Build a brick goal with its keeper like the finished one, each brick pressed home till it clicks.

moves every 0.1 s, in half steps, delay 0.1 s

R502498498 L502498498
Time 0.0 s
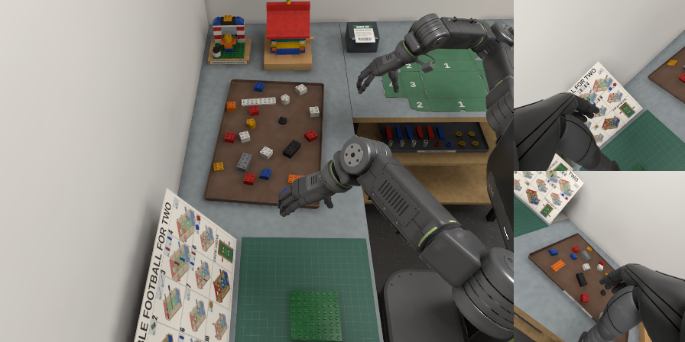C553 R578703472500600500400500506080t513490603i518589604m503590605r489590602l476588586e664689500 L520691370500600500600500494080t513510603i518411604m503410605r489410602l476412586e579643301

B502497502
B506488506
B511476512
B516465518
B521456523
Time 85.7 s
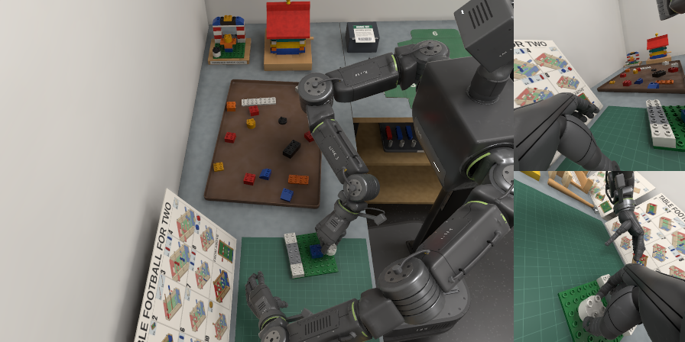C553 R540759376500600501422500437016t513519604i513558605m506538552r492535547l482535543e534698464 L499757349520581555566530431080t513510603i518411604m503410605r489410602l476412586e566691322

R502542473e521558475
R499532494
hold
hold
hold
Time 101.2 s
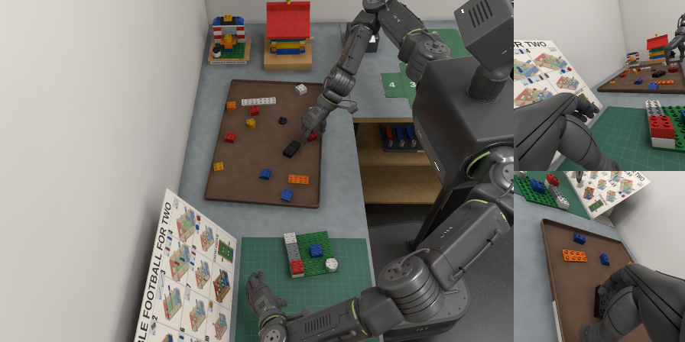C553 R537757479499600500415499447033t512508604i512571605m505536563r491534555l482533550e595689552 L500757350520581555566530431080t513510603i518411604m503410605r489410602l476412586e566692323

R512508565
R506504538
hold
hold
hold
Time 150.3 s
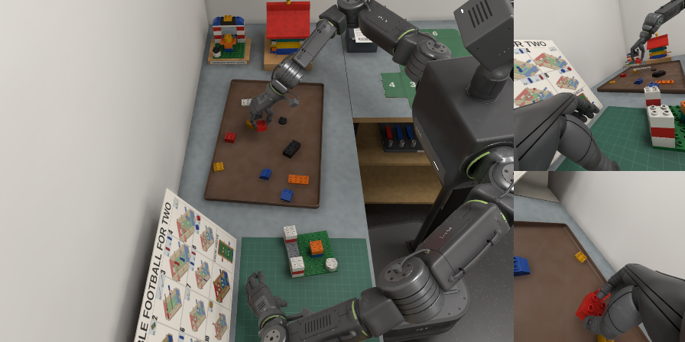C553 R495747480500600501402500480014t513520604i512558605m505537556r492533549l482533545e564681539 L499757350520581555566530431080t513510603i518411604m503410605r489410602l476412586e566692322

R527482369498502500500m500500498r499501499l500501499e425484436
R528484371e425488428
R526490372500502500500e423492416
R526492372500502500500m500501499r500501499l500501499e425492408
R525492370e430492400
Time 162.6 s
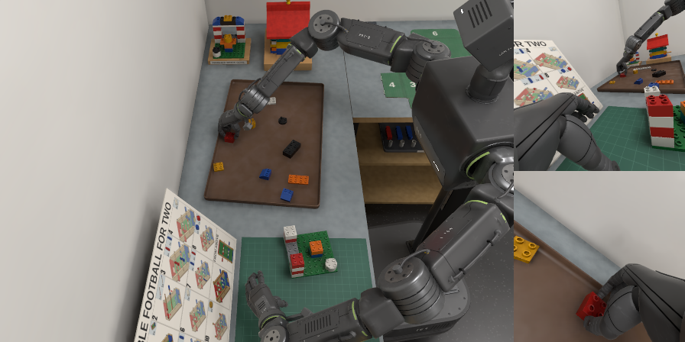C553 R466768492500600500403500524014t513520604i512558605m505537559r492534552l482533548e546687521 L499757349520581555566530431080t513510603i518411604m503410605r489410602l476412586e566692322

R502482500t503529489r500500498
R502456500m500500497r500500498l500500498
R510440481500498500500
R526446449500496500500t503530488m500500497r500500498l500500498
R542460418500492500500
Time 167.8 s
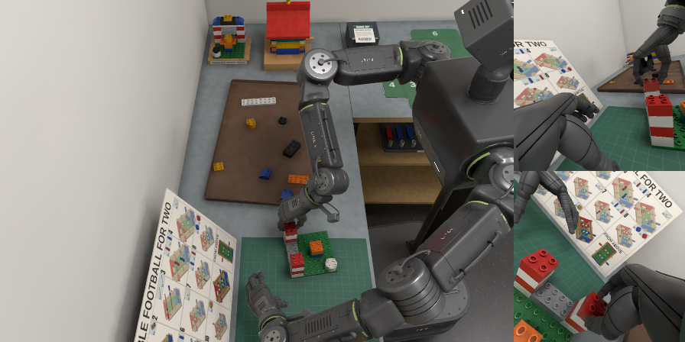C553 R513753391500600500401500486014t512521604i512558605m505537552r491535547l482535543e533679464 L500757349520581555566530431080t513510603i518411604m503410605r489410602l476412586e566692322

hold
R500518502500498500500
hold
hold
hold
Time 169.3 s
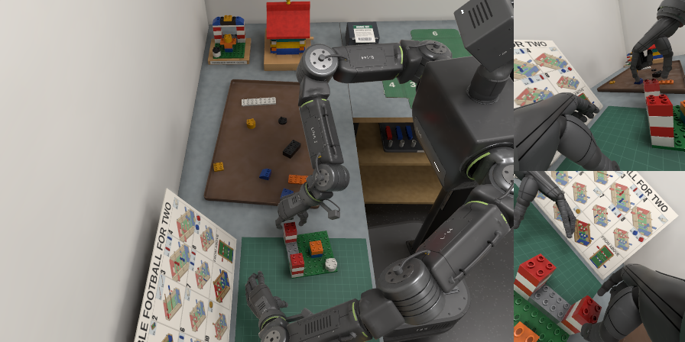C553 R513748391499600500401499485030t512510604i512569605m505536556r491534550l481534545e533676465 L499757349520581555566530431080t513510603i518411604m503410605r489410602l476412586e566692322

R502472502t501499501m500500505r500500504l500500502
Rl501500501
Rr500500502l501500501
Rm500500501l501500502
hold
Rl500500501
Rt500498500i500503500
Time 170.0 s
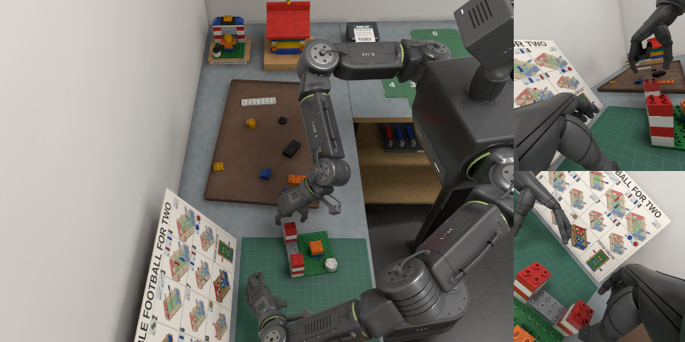C553 R513744391499600500401499485033t513508605i512570605m505536562r491534556l482533550e534673466 L499757349520581555566530431080t513510603i518411604m503410605r489410602l476412586e566692322

Rt500493501i500509501
Rt500486500i501515500
Rt500485498i501515498
Rt500489498
hold
hold
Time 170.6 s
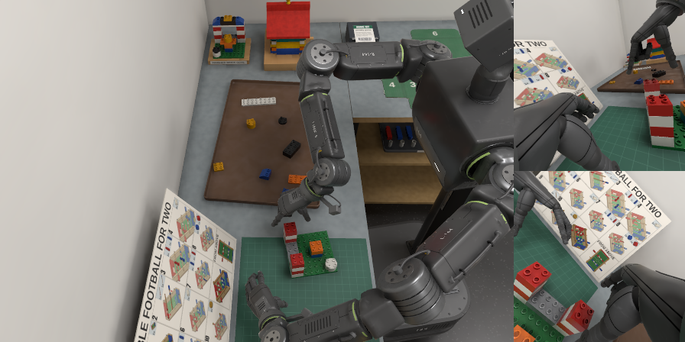C553 R513744391499600500401499485058t513491604i513586605m505536562r491534556l482533550e534673466 L499757349520581555566530431080t513510603i518411604m503410605r489410602l476412586e566692322

hold
R502500536500502500500t500503501i500497501
R503500573500504500500t500508501i500492496e498484558
R504498605500508500500t500511497i500488491e504460577
R505498620500508500500t500512492i500490488e509456590
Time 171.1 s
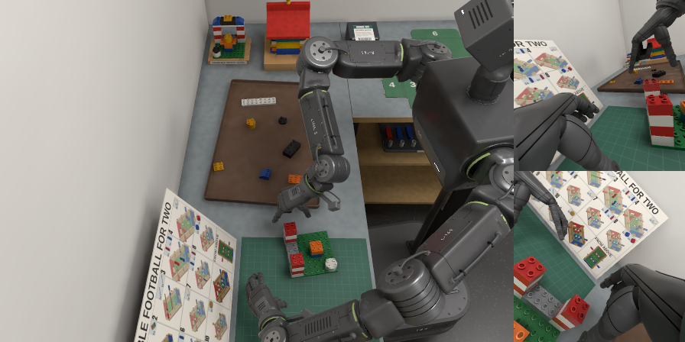C553 R514744398499600500401499486050t513495605i513579605m505536562r491534556l482533550e533670474 L499757349520581555566530431080t513510603i518411604m503410605r489410602l476412586e566692322

R506498625500510500500t500511487i500491489e513468599
R505498628500510500500t501510489i500497494e517484609
R505500628500510500500t500504493i500497497e524492612
R505502628502510498500t500503497e530496614
R505506630502510498500t499503500i500496499r500500499
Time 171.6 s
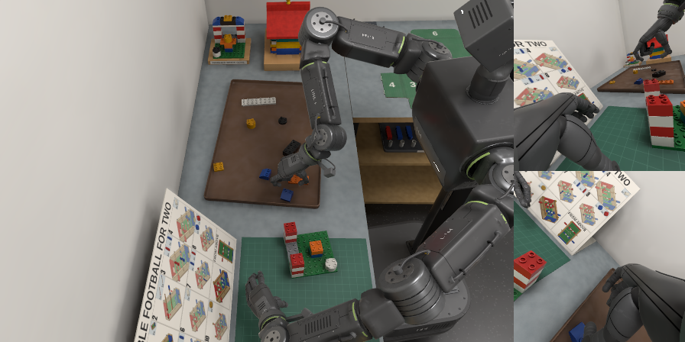C553 R514744426499600499400499494030t513510591i513568591m505536562r491534556l482533550e538666498 L499757349520581555566530431080t513510603i518411604m503410605r489410602l476412586e566692322

R505508628502510500500t500501500i500499500r501500500
R505514628502510500500r501500500
R506518625502510500500r500500501
R506522623500510500500r499500500e572540609
R506526623500508500500e587560610
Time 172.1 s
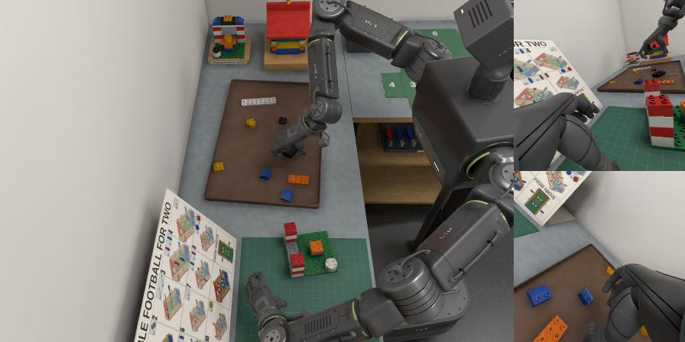C553 R515746451499600500400499500028t513511591i513567591m505536562r492534556l482533550e547669519 L499757349520581555566530431080t513510603i518411604m503410605r489410602l476412586e566692322

R506530623500510500500e598574604
R506534623502510500500e604568592
R505536622502510500500e602558574
R505538620502510500500e605546560
R505540620502510500500
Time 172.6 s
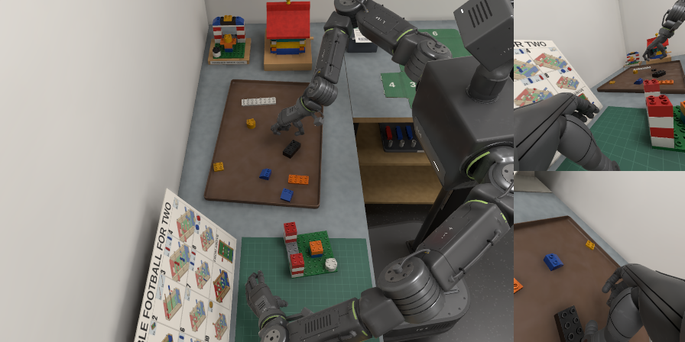C553 R515754481500600500400500508028t513511591i513567591m505536562r491534555l482533550e574684545 L499757350520581555566530431080t513510603i518411604m503410605r489410602l476412586e566692322

R505540618500510500500
R505536611500508500500
R505534601500506502500
R503526581502504502500
R502518559
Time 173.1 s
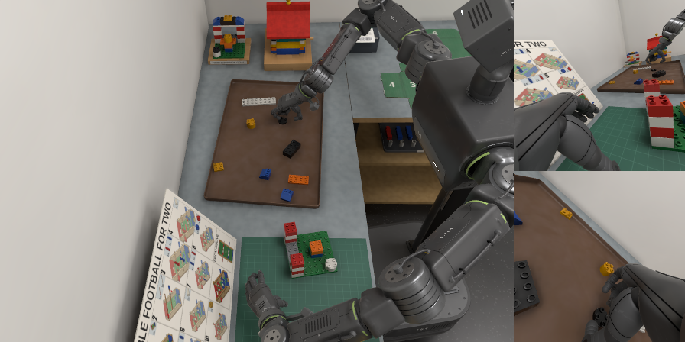C553 R516762504500600499401500514028t513511591i513567591m505536562r491534555l482533550e589688550 L499757350520581555566530431080t513510603i518411604m503410605r489410602l476412586e566692322

R503510532
hold
hold
hold
hold
hold
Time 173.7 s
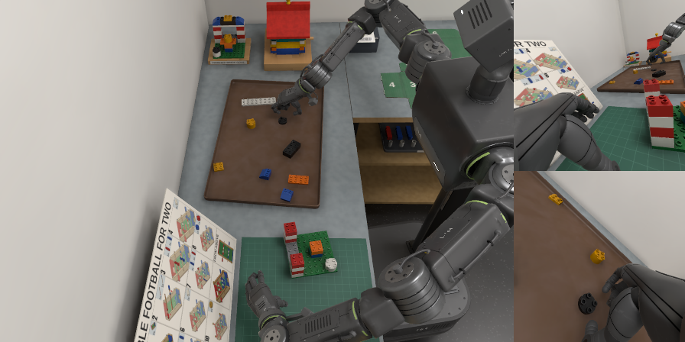C553 R516765512500600500401500515028t513511591i513567591m505536562r491534555l482533550e593689551 L499757350520581555566530431080t513510603i518411604m503410605r489410602l476412586e566692322

R502498498
R501498496
hold
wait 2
R490520502500502500500
R478542503
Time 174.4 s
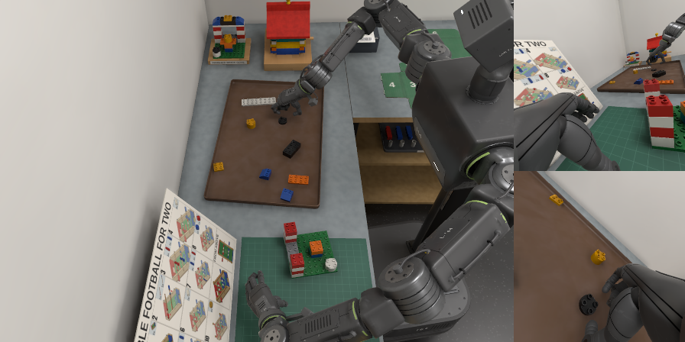C553 R516765511500600500401500515028t513511591i513567591m505536562r491534555l482533550e592689551 L499757350520581555566530431080t513510603i518411604m503410605r489410602l476412586e566692322

R478550503
R488542501
R498526500
R502516500
hold
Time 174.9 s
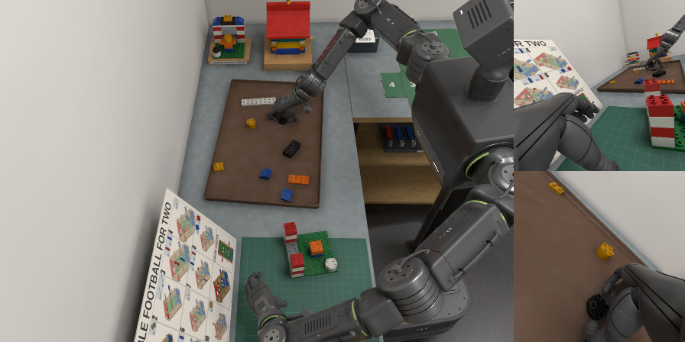C553 R512774512500600500401500515028t513511591i513567591m505536562r491534555l482533550e585689549 L499757350520581555566530431080t513510603i518411604m503410605r489410602l476412586e566692322

hold
hold
Rt500503500i500497501
Rt501505500i501495501
hold
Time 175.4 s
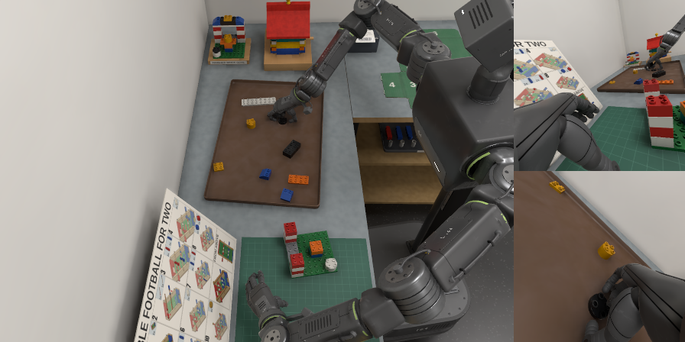C553 R512774512500600500401500515027t513512591i513567591m505536562r491534555l482533550e585689549 L500757349520581555566530431080t513510603i518411604m503410605r489410602l476412586e566692322

Rt501504500i501495500
Ri500495500
Ri500495500
Rt499496500i500496501
Ri500496501
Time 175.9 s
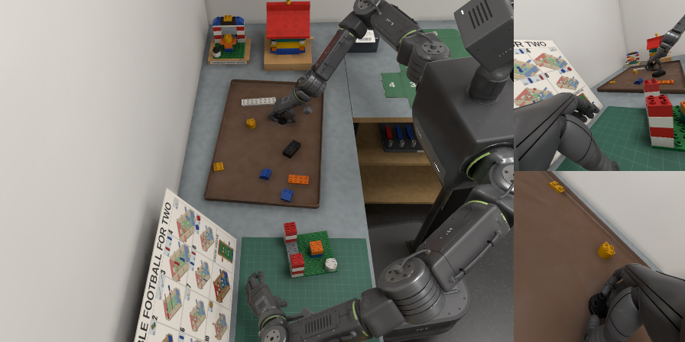C553 R512774512500600500401500515019t514517590i514560591m505536562r491534555l482533550e585689549 L499757349520581555566530431080t513510603i518411604m503410605r489410602l476412586e566692322

Ri501496501
Rt500498500i500496500
Ri500495500
hold
Rt500501500i500499500
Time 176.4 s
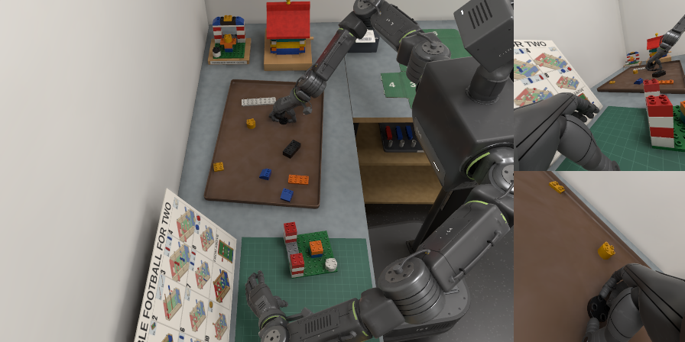C553 R512774512500600500401500515019t513514590i514556591m505536562r491534555l482533550e585689549 L499757349520581555566530431080t513510603i518411604m503410605r489410602l476412586e566692322

Rt501504500i501498499m500500498r500500498l500500499
Rt501507499i501495498m500500497l501500498
Rt501507499i501494498r500500497
Rt500507499i501491498m500500497l501500498
Ri501491497m500500497r500500498l501500498
R500502500r500500498l500500498
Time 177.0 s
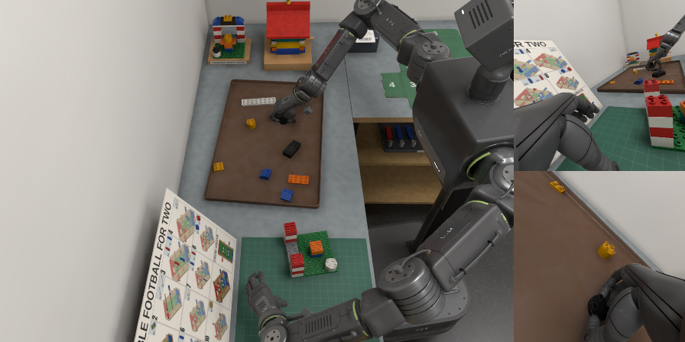C553 R513774511500600500401500515017t513517591i515556592m505537558r491534553l482533548e585689549 L500757349520581555566530431080t513510603i518411604m503410605r489410602l476412586e566692322

R500496502m500500497r500500498l500500498
R500484502
R500462502m500500498r500500498l500500498
R502444500
R504454499t500505497m500501498r500501498l500501498
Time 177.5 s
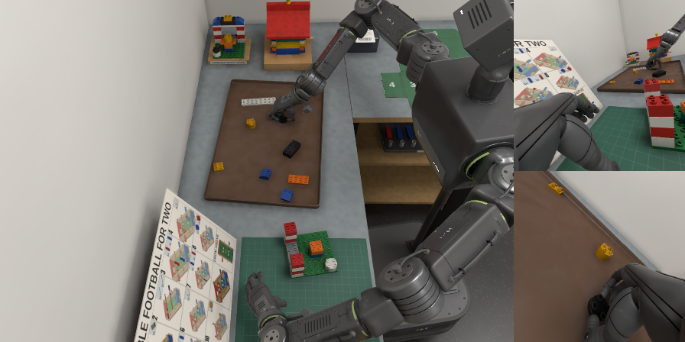C553 R512770512500600500401500516016t513518592i514557592m505537555r492533550l482533545e588689550 L499757350520581555566530431080t513510603i518411604m503410605r489410602l476412586e566692322

R502474500
hold
hold
Rr500501499l500501499
R505498493
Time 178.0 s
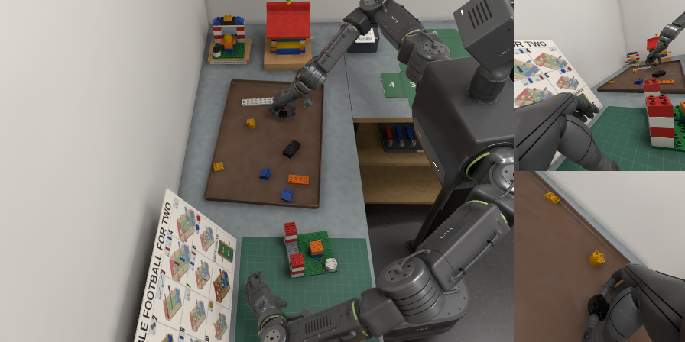C553 R512766512500600500401500515017t514518591i514557592m505538553r492534548l482534543e589689551 L499757350520581555566530431080t513510603i518411604m503410605r489410602l476412586e566692322

R510492461500498500500
R516484423500494500500
R522478393500490500500
R526478380498486500500t499505497i502490496r500501499
R527478376500486500500
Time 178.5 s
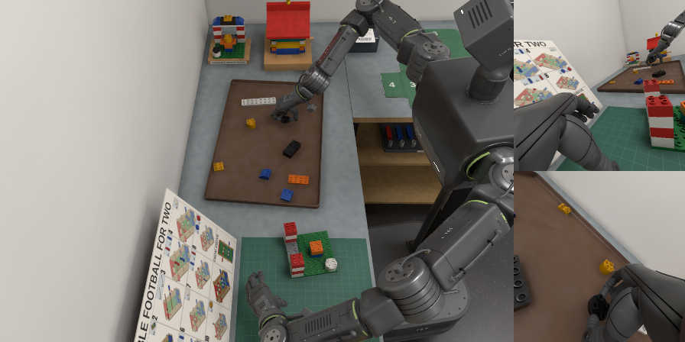C553 R514764501500600501401500513017t514518591i514557592m505538553r492535547l481535543e585688549 L499757350520581555566530431080t513510603i518411604m503410605r489410602l476412586e566692322

R525476376500486500500
R525476376500486500500e411496456
R527476376498484500500e406492442
R527478376498484500500
R527480376500484500500
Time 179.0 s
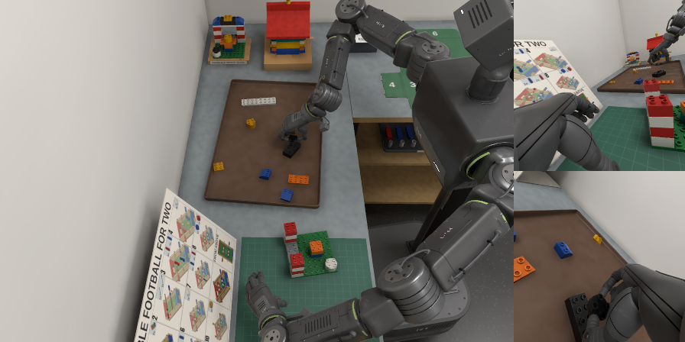C553 R520758471499600500400499500017t513518591i515557592m505538553r492536547l481535542e563688538 L499757349520581555566530431080t513510603i518411604m503410605r489410602l476412586e566692322

R527484376500486498500e403500408
R526486374498486498500e402482394
R526488374498486500500e406464375
R527490376500486500500e413444361
R527492378500486500500e429448358
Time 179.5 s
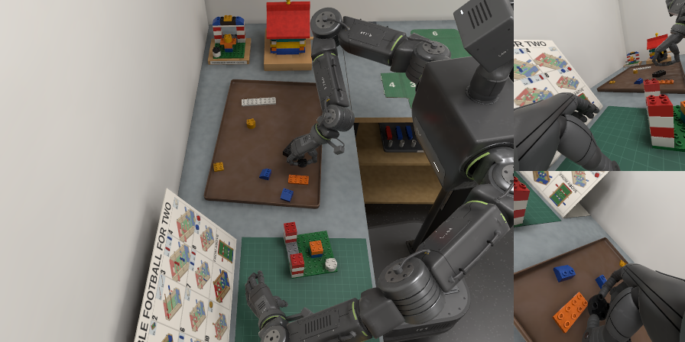C553 R525755445500600500400500490017t513518591i515557592m505538553r492536547l481535542e545685519 L499757349520581555566530431080t513510603i518411604m503410605r489410602l476412586e566692322

R527494378500484500500e447470364
R527498376500484500500e461496373
R527502376500484500500e472514379
R527504376498486500500e482518379
R527504376498486500500e491516381
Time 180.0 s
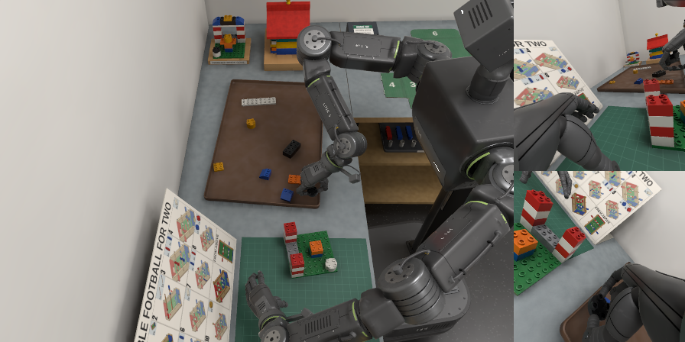C553 R531755415500600501402500478017t513518591i515557592m505538553r492536547l481535542e532681483 L499757349520581555566530431080t513510603i518411604m503410605r489410602l476412586e566692322

R527506376498486500500e499520388
R525506376498484500500e507522390
R525508378498484500500e514520393
R526508380498486500500e520536402
R524518391498486500500e522564422
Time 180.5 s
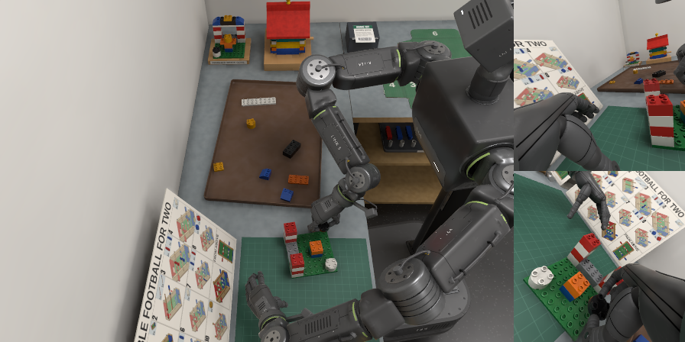C553 R536756389500600501405500468017t513518591i515557592m505538553r492536547l481535542e533684462 L499757349520581555566530431080t513510603i518411604m503410605r489410602l476412586e566692322

R519532408498488500500e524586442
R512542440e522588467
R506542470e517574486
R501530494e510550500
hold
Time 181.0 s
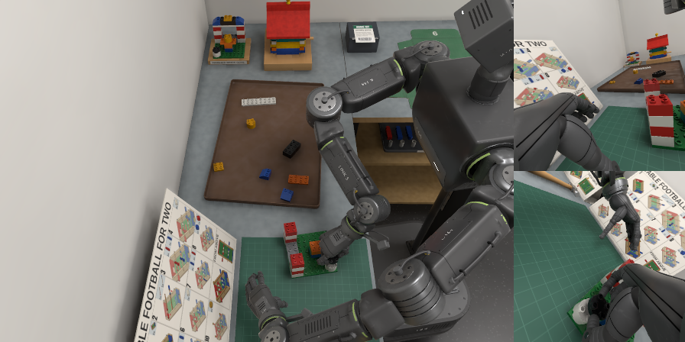C553 R540763371500600501408500462017t513518591i515557592m505538553r492536547l481535542e538699449 L499757349520581555566530431080t513510603i518411604m503410605r489410602l476412586e566692322

hold
hold
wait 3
R501500506
hold
hold
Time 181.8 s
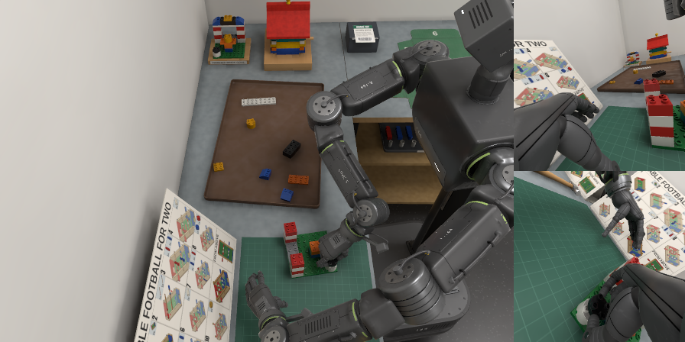C553 R540765371500600500408500462017t513518591i515557592m505538553r492536547l481535542e539702450 L499757349520581555566530431080t513510603i518411604m503410605r489410602l476412586e566692322

hold
R500502502500498500500
R500508500502496502500e504518501
R500510500
R502510500
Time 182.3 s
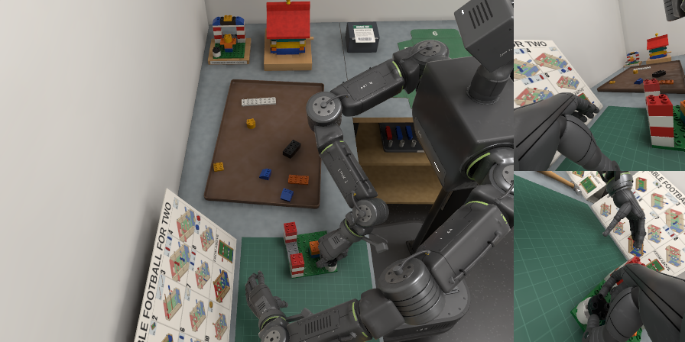C553 R540766371499600501408500460017t513518591i515557592m505538553r492536547l481535542e539704450 L499757349520581555566530431080t513510603i518411604m503410605r489410602l476412586e566692322

hold
R502504502
Rt498504498
hold
hold
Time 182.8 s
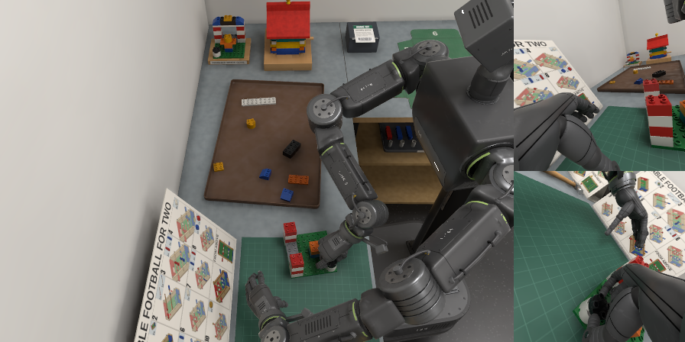C553 R540767371499600501408499460016t513519591i515557592m505538553r492536547l481535542e539705450 L499757349520581555566530431080t513510603i518411604m503410605r489410602l476412586e566692322

Rt498505498i502487494
R501504504t499511496i503482490r500500501l501500501
R503510503t500514495i504480489e503516505
R503516503e505524505
R503518503r500500499e507526505
R503520505i504483492e507524505
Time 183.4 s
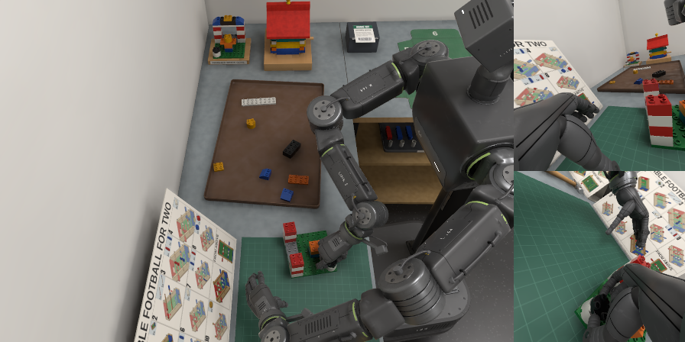C553 R540768370499600501408499460015t513519590i515556590m505538553r492536548l482535543e540707451 L500757349520581555566530431080t513510603i518411604m503410605r489410602l476412586e566692322

R503520505
R503520505t502515495l500500499
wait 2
R501510504t501507498i502490498
R501500504t499500500i500499500l500500501e496488499
R499494506t500499500i500500501e494482499
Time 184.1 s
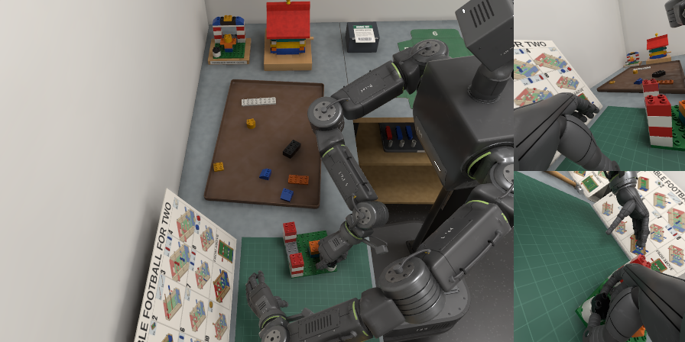C553 R540768371499600501408499460015t514519590i515557589m505538553r492536547l482535542e540708451 L500757349520581555566530431080t513510603i518411604m503410605r489410602l476412586e566692323

R499488506t499498500i499501500e492474500
R499476506t499498500i499501500e492470500
R501468506e491464498
Rt499499499
R502486502t500499500i500501500m500500501r500500501
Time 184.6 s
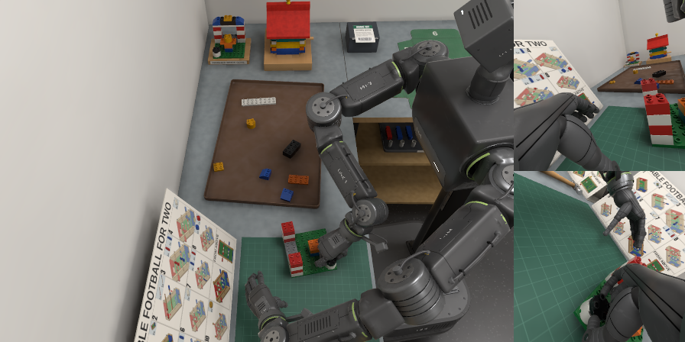C553 R540765371499600501408500460019t513517590i514559590m505538553r492536547l482535543e539703451 L499757349520581555566530431080t513510603i518411604m503410605r489410602l476412586e566692322

Rt501500500i499502500m500499504l501498502
Ri500503501m500500505r500499504l500499502
Rm500500505l500499504
Rt500502501i500498501m500500506r500498507l500499506
R501500504t500504501i500496501
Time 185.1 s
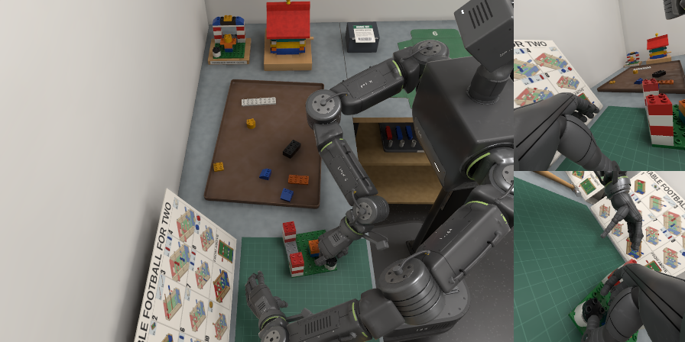C553 R540764371499600501408500460020t514516590i514562591m505537559r492535550l482534546e538701451 L499757349520581555566530431080t513510603i518411604m503410605r489410602l476412586e566692322

Rt500505500i500495500
R501502504i501495500
R503502503i501495500
R503502503t501502500i501495500
R501502504t500502500i500495500
